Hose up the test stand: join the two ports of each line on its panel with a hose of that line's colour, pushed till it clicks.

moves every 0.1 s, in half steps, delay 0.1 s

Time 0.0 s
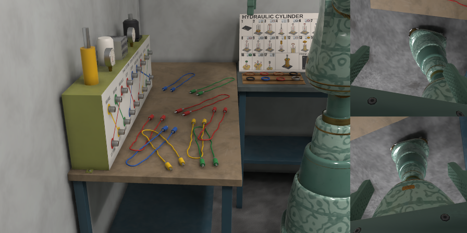C523 R589559703499600500524500597110e621517766 L564564614501600501524499597110e603529556

hold
R500504500 L502504500e504494502
R500514500e502508500 L500514500e508498501
R500526500e502518500 L500526500e504516500
R500538500e500530502 L500538500e500532500
R500550500e498538504 L498548500e500538498
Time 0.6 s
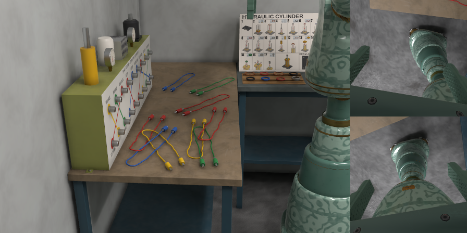C523 R588563703499600500524500597110e621519766 L564569614501600500524499597110e604530556

R500548502e496540504 L500548500e500538498
R500540502e496538504 L502542500e500534500
R502538500e496536502 L502538500e500532500
R502536500e496534502 L500534500e500530502
R500536500e496536502 L500536500e500530502
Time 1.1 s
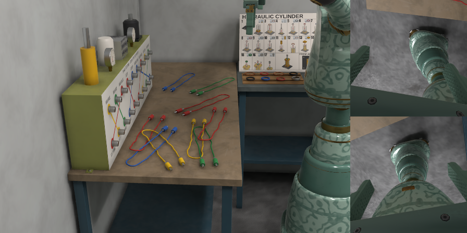C523 R588576703499600500524500597110e620530767 L564581614501600500524499597110e604540556

R500536500e494538502 L500538500e502530502
R502538500e494538502 L500538500e502530502
R502538500e494538502 L502538500e502530502
R502540500e492540503 L502540500e504528500
R502538500e494538504 L502538500e504526502
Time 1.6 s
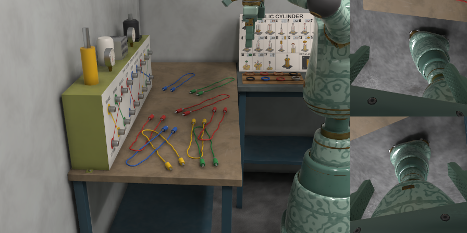C523 R588586703499600500524500597110e618540768 L564592614501600501524499597110e605549556

R500536500e494536502 L502536500e506524502
R502530500e494534502 L502530500e508522505
R504518500e498524500 L502518500e508514505
R504506500
hold
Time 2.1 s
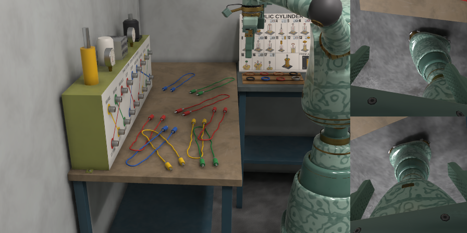C523 R588594703499600500524500597110e617550769 L564600614501600501524499597110e607555557

hold
hold
L500500500
hold
B502500501
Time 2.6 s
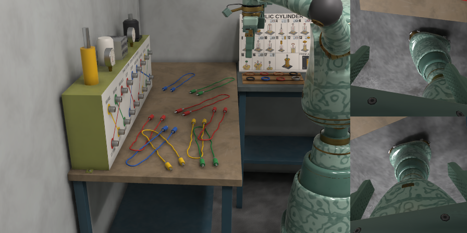C523 R588594703499600500524500597110e617550769 L564600614501600501524499597110e607555557

B505500501
B508500502
B511500503
B514500504
B517501505
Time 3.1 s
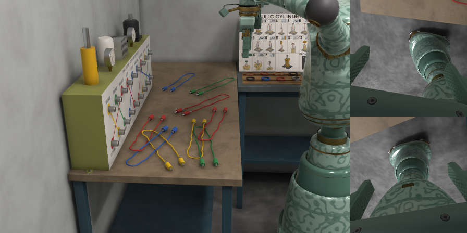C523 R584594703499600500523500597110e613550769 L561600614501600501523499597110e604555557

B519501506
B521500506
B524500507
B526501507
B527501508
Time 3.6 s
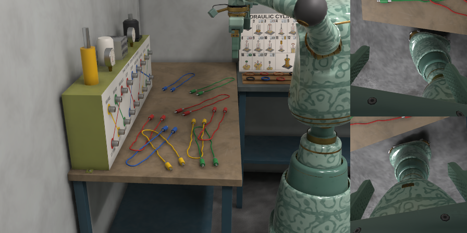C523 R572594703499600500521500598110e600550770 L551600614500600501521499598110e596555558

B527501508
B528501508
B529501508
B529500508
B528500508
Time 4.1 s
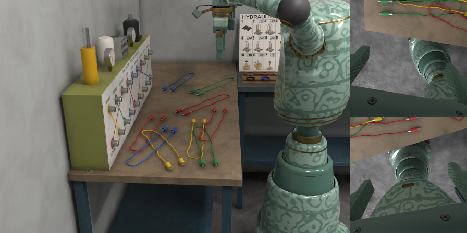C523 R556594703499600500518500598110e582550771 L537600614501600501517499598110e585555559

B527501508
B526501508
B525501508
B523500507
B521500506
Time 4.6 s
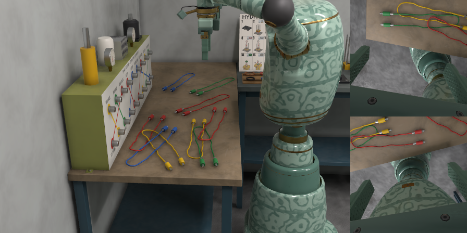C523 R541594703499600500515500599110e564550771 L525600613501600501514499599110e574555559

B519500505
B516501504
B513501504
B510500503
B507500502
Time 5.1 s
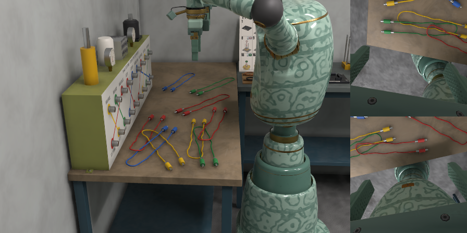C523 R531594702499600500513500599110e553550771 L517600612501600501513499599110e566555559

B504500501
hold
hold
hold
hold
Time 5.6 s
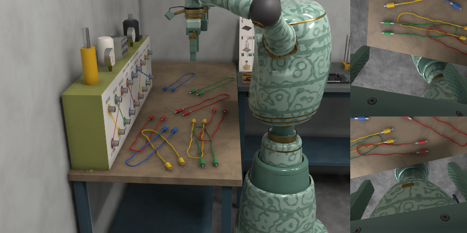C523 R530594702499600500513500599110e550550771 L516600612501600501512499599110e565555559

hold
hold
L502502502
L500506504500502500500
L499510508500506500500e486512499
L499514512498508500500e476522498
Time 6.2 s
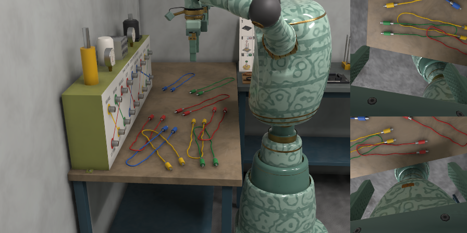C523 R530594702499600500513500599110e550550771 L515601612501600500514499599110e564555559

L497520514498508500500e474526498
L497524516500508500500e474530496
L497526516502508500500e474536494
L497528514502508502500e474544492
L499530514502508502500e474546494
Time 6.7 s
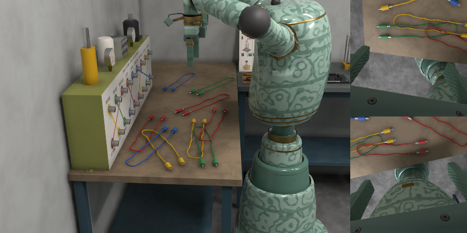C523 R530594702499600500513500599110e550550771 L514607616501600500521500598110e557563559

L497530512504508504500e480548493
L497530508504506504500e485554489
L498530504504502506500e489552491
L498528500504500506500e495554488
L496526496506496506500e499556488
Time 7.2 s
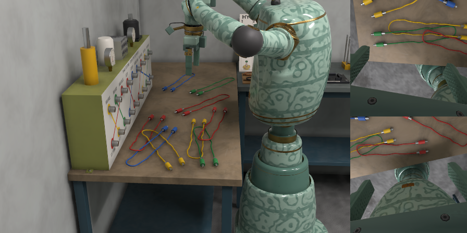C523 R530594702499600500513500599110e550550771 L514616619496600503526498596110e552576557

Re500500500 L497524490503494508500e507550488
Re500500500 L499522486501494508500e511544489
L499520484501492508500e513540491
L497518482501490508500e515536491
L497514482499492508500e517528489
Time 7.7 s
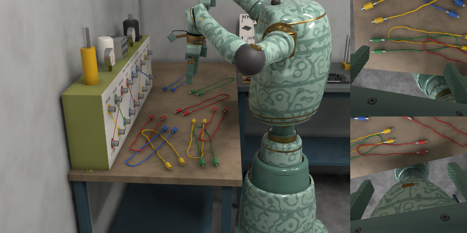C523 R530594702499600500513500599110e550550771 L513622615489599505520497598110e554590554

L499510480498492506500e515524491
L501508482498492504500e513520493
L501506486498494504500e510514495
L501504490498496504500
L501502492500496502500
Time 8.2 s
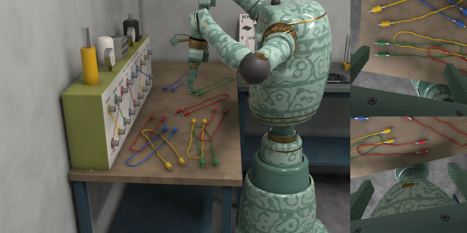C523 R530594702499600500513500599110e550550771 L512625610484599503514500599110e557596552

L500502496500498502500
hold
hold
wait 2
R502500496498500498500
R507504490494502496500
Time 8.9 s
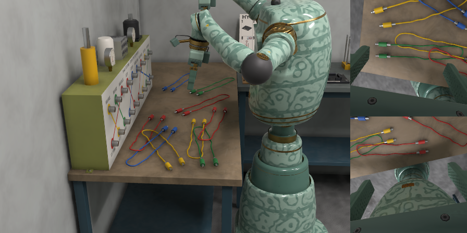C523 R530594702499600500513500599110e550550771 L512625610483598502512500599110e559596551

R511508485488506493500e497508508
R513510479483508491500e499510512
R518508471479510487500e495516512
R525508464475512482500e493520512
R529506458472516476500e493522516
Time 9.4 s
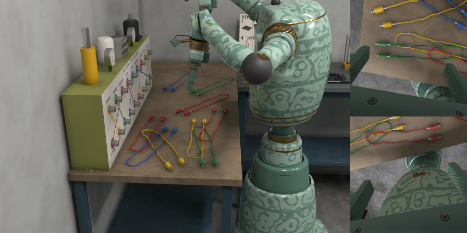C523 R533596696508598485520513597110e549552773 L512625610483598502512500599110e559596551

R533500452466520472500e493526518
R536492446462526465500e493532522
R538482442461532457500e491538521
R534470438459538449500e491540521
R528456438458542441500e494540524
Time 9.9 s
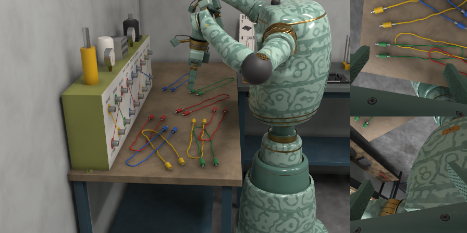C523 R542595681529581449550532580110e547560778 L512625610483598502512500599110e558596551

R520442443459546431500e496542526
R505432448461550421500e496548528
R487424457462554413500e498552528
R464424468464556405500e500556526
R439428482467556398500e504552530
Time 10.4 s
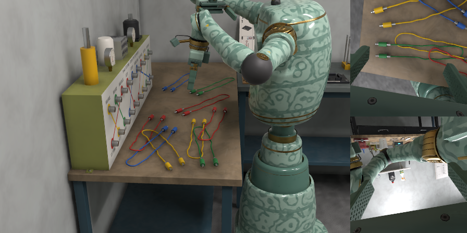C523 R543578667534529411593501536110e546571784 L512626610483598502512500599110e559596551

R418442496469556390500
R399466511472556384500
R386492526474554382500
R381522538476552380500
R384554550478552378500
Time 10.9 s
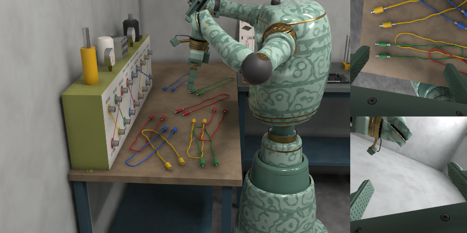C523 R517568670487487402555417504110e548585791 L512625610483598502512500599110e559596551

R396586559482552381500
R415610564484550385500e519544521
R437630568487550389500e519544519
R463642572493550395500e521538519
R489644571497548402500e521534517
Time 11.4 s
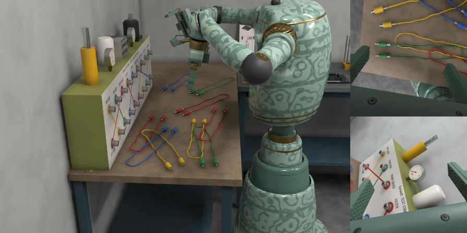C523 R494596687439514422456412518110e553597797 L512625610483598502512500599110e559596551

R511642571498546408500e521530515
R531634568504542416500e521528515
R546624565507538424500e519524513
R556608558509534432500e517518511
R562592554512532441500e515516509
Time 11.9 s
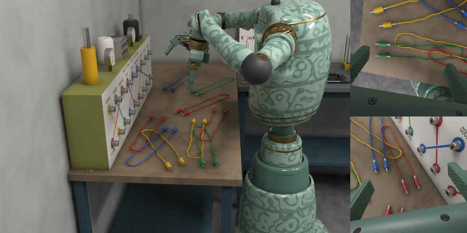C523 R501633706444563447418466547110e559606802 L512626610483598502512500599110e558596551

R563576550513526449500e514514507
R557562544513522457500e512512507
R552548536511518463500e510510505
R544536529510514471500e508508503
R535526522507510478500e506506502
